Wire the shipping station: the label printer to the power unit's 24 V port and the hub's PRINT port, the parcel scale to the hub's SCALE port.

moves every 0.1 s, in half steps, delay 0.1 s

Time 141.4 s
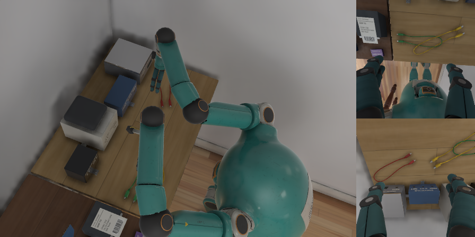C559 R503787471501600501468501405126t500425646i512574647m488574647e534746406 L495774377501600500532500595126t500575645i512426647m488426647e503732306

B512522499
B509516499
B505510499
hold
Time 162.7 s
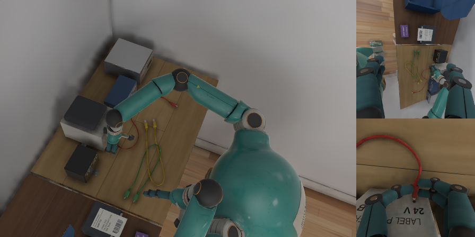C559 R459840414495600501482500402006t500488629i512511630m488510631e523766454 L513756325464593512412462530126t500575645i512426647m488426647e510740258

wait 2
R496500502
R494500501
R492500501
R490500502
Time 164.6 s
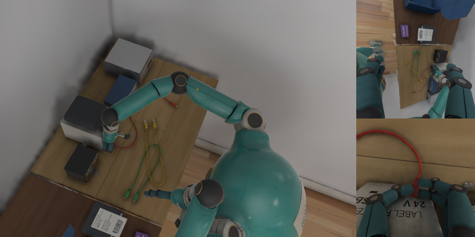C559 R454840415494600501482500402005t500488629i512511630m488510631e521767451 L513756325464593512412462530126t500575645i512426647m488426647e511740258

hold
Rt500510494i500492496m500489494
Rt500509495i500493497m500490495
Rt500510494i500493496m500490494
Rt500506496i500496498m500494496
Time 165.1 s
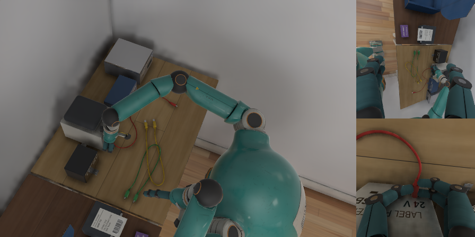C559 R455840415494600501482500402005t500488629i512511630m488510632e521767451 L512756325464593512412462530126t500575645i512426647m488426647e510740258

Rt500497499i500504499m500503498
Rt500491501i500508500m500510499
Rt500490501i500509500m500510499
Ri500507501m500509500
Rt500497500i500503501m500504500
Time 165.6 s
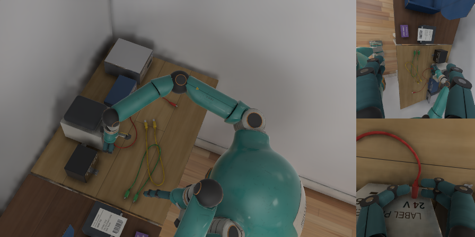C559 R455840415494600501482500402022t500479630i512519630m488518630e521767451 L513756325464593512412462530126t500575645i512426647m488426647e511740258

hold
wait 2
R507484497t500503500i500498500m500498500
R519466494500504500500t500504499i500498499m500499500
R536450488500518500500t500502500i500498500m500498500
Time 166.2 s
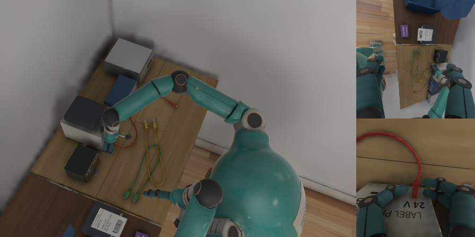C559 R455839415494600501482500402025t500478629i512520631m488521630e522766452 L513756325464593512412462530126t500575645i512426647m488426647e510740258

R552448483500532500500t500502499i500499499e525448517
R556454493500540500500t500503499i500498499m500498499e529448520
R553466505499544498500t500505498i500497498m500497498e528462524
R547484523499550498500t500499501i500500501m500500501e529474531
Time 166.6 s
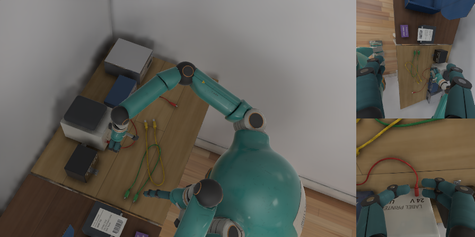C559 R465828413494600503462500407020t500482629i512518630m488519630e527756456 L513756325464593512412462530126t500575645i512426647m488426647e510740258

R541496537499558498500i500501501m500500501e530480533
R537504545499562498500e530484533
R538506546499562498500e533486535
R538506546500562500500t500499500e533488534
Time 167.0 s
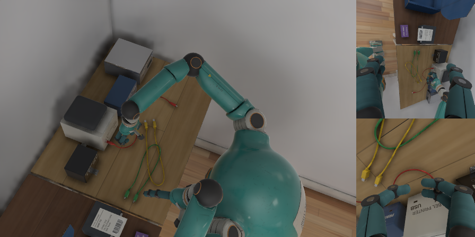C559 R475826420496600505427500431020t500481629i512518630m488518630e534751463 L513756325465593512412462530126t500575645i512426647m488426647e510740258

R539506548500564500500e534488533
R537506549500564500500
R537506549499562498500
R537506549499562498500
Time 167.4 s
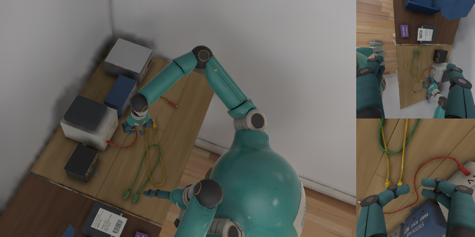C559 R483827430498600506404499472020t500481629i512518630m488518630e542749470 L513756325464593512412462530126t500575645i512426647m488426647e511740258

R537506549502562499500
R539506548502562499500e537490525
R539506548500562500500e539490524
R536506545499562498500
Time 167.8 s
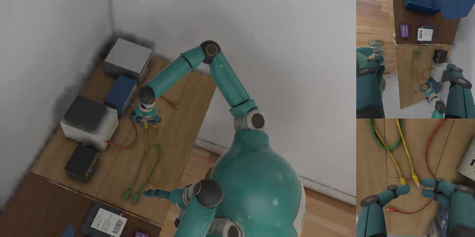C559 R492829441501600507402500519020t500481629i512518630m488518630e550748477 L513756325464593512412462530126t500575645i512426647m488426647e511740258

R536506545499564498500
R536506545499562498500
R533506544501562497500
R533506544501562497500e539500520
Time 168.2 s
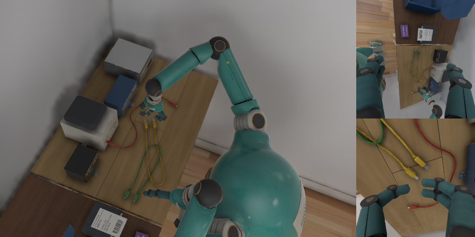C559 R500830450504600505421500562020t500481629i512518630m488518630e559748483 L513756325464593512412462530126t500575645i512426647m488426647e511740258

R535506544500562500500
R535504544500562500500e545518528
R536504545499562498500e548522529
R536506545501562497500
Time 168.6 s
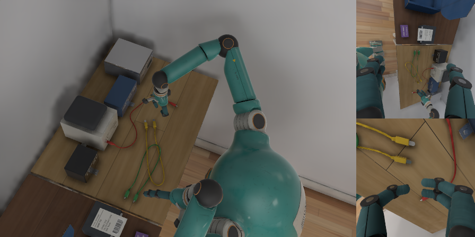C559 R508831460506600503458500591020t500481629i512518630m488518630e569750488 L513756325464593512412462530126t500575645i512426647m488426647e510740258

R535506544501562497500
R535506544499562498500
R533508544500560500500
R532510543500560500500
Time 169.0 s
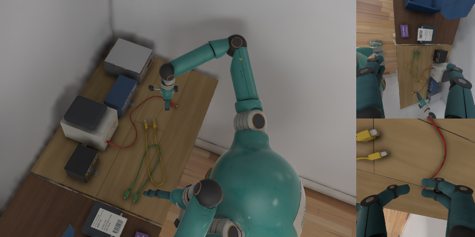C559 R516832470508600499504501600020t500481629i512518630m488518630e579753493 L513756325464593512412462530126t500575645i512426647m488426647e510740258

R527514536499556498500
R516526521501542497500
R507534510502528499500
R501522502500514500500
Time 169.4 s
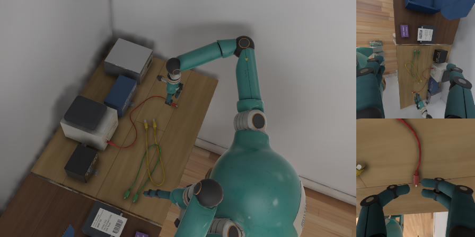C559 R521836477508600496543500590020t500481629i512518630m488518630e587757495 L513756325464593512412462530126t500575645i512426647m488426647e510740258

hold
R500500500
hold
hold
R500518496
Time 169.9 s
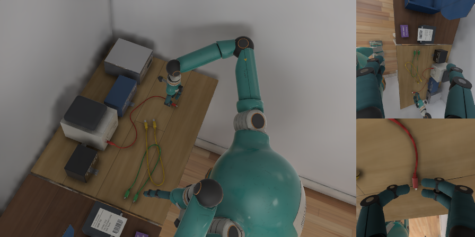C559 R522839477507600496549500587020t500481629i512518630m488518630e587758496 L513756325464593512412462530126t500575645i512426647m488426647e511740258

R501534493
R500534496500498500500
R499528498
R500524500
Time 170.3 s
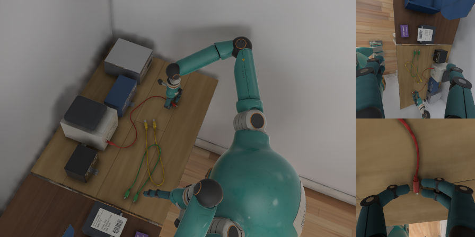C559 R522844476507600496548500588020t500481629i512518630m488518630e585759496 L513756325464593512412462530126t500575645i512426647m488426647e510740258

R501520502
R500512500
R500512500t500504501i500498502m500496500
Ri500497502
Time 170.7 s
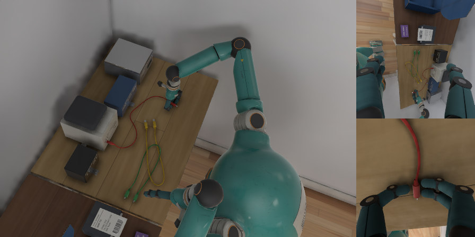C559 R522847476507600496548500588020t500481629i512518629m488518630e584759496 L513756325464593512412462530126t500575645i512426647m488426647e511740258

Rt500504501m500496501
Rt500503501i500497502m500496501
Ri500497502m500496501
Rt500502501m500495500
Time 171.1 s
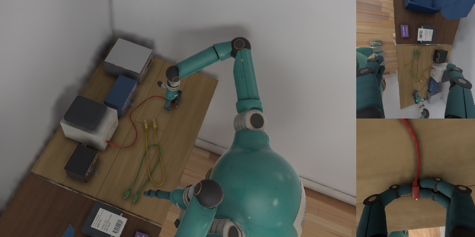C559 R521847476507600496548500588013t500485629i512516629m488514630e584759496 L513756325464593512412462530126t500575645i512426647m488426647e510740258

Rt500497501i500497502m500501500
Ri500497502
Ri500497502
Rt500498501i500497502
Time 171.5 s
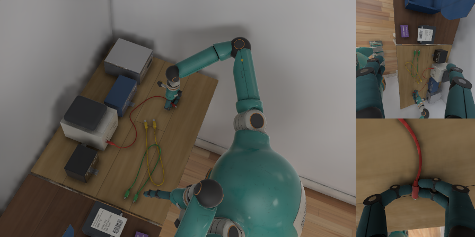C559 R521847476507600496548500588010t500485628i512513629m488512630e584759496 L513756325464593512412462530126t500575645i512426647m488426647e510740258

hold
Rt500499501i500502502
Rt500504499i500499501m500497499
Rt500509496i500495499m500493497
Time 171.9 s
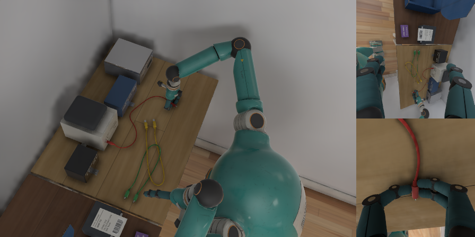C559 R521847477507600496548500588010t500484628i512511628m488513630e584759496 L513756325464593512412462530126t500575645i512426647m488426647e510740258

Rt500513494i500492497m500489495
Rt500511494
Ri500491498
Rt500511494
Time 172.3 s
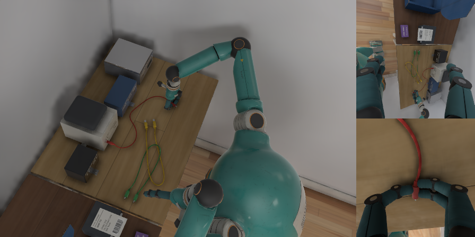C559 R521848477507600496548500588006t500488627i512511627m488511629e584759496 L513756325464593512412462530126t500575645i512426647m488426647e510740258

hold
R501506497
R501490497499496498500
R500472496499488498500
R491460484500470500500i500490496m500489495
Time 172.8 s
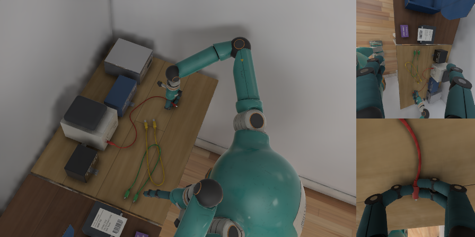C559 R522846476507600496546500589005t500488628i512510629m488511629e584759496 L512756325464593512412462530126t500575645i512426647m488426647e510740258

R482460471500454500500
R472470458500444500500
R464480448500438500500t500512493i500490495m500489494
R461484443500438500500e440482479
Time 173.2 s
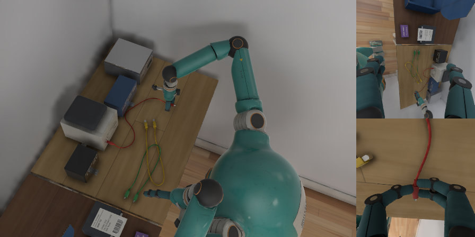C559 R517838469508600499512500599005t500488628i512510629m488511630e580757495 L513756325464593512412462530126t500575645i512426647m488426647e510740258

R463484442500438500500e440480474
R463484442500438500500e445482474
R463486442500438500500e445490474
R463486442500438500500e446490472
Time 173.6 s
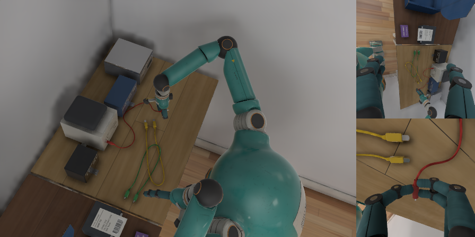C559 R508835457508600503465500594005t500488628i512510629m488511630e567753489 L513756325464593512412462530126t500575645i512426647m488426647e510740258

R464486444500438500500e449490470
R461482443499436503500e450492467
R463484442499438503500e451492465
R464486444500438500500
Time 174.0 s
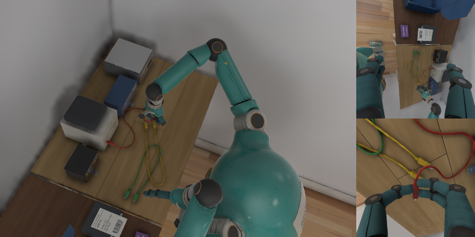C559 R500832444505600506426500567005t500488628i512510629m488511630e556751483 L513756325464593512412462530126t500575645i512426647m488426647e510740258

R462486445500438500500
R463490442500438500500
R461492438501438502500
R458494436501438502500e453500453
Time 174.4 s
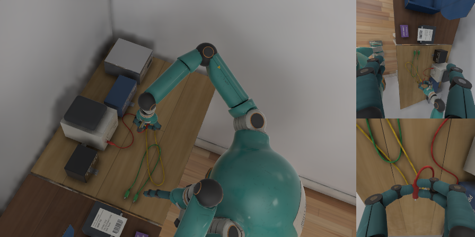C559 R492829432502600508403500526005t500488628i512510629m488511630e546750475 L513756325464593512412462530126t500575645i512426647m488426647e510740258

R455496433501438502500e451504450
R453498429500438500500e450510448
R452500427500438500500e451514445
R452502427499438503500e455514443
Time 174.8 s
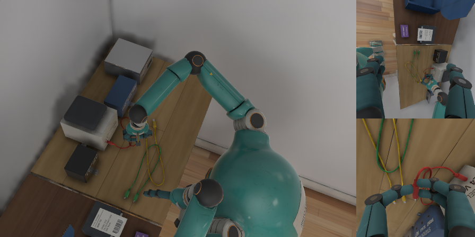C559 R483828419499600509401500485005t500488628i512510629m488511630e535752465 L513756325464593512412462530126t500575645i512426647m488426647e510740258

R452504427499436503500e459516442
R452502427501436502500
R452502427500438500500
R452500427498438501500
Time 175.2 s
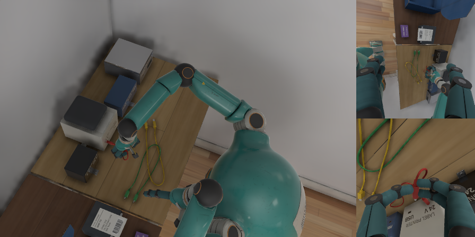C559 R471829401494600507423500436005t500488628i512510629m488511630e525755452 L513756325464593512412462530126t500575645i512426647m488426647e510740258

R452504432501438502500
R452514447501444502500e476524441
R454524466499454503500
R459534488499468503500
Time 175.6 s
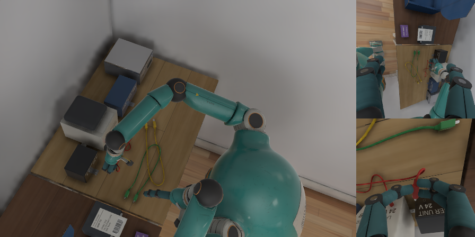C559 R460831387492600504457500410005t500488628i512510629m488511630e518762438 L513756325464593512412462530126t500575645i512426647m488426647e510740258

R465542505501478502500
R467538510501484502500
R474530510501488502500
R486518504
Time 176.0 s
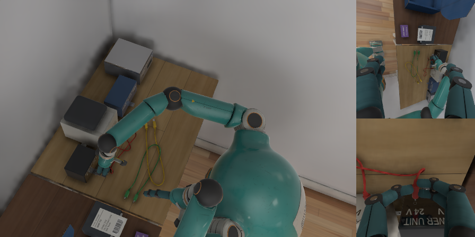C559 R452839388491600502472500404005t500488628i512510629m488511630e515769433 L513756325464593512412462530126t500575645i512426647m488426647e510740258

R496506502500498500500
hold
hold
hold
R494498505499502494500
